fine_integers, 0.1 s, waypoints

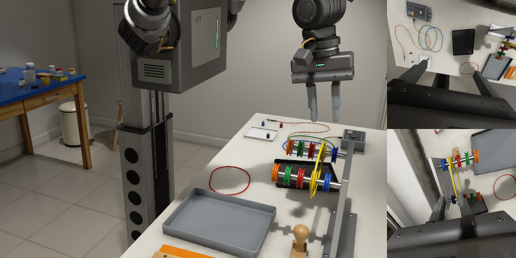R 551 -330 280, 17 0 -99, -99 -1 -17, 30. L 457 -14 365, 0 0 -100, 0 -100 0, 110. Camera 629 -1070 528, -42 83 -37, 89 45 -1
55123,-33004,27960,-21443,21157,-1804,3012,45747,-1386,36455,-31414,-10,14,11000

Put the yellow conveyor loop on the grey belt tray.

55191,-33184,23894,-21034,21650,-1760,3012,45680,-1411,36479,-31413,-10,13,11000
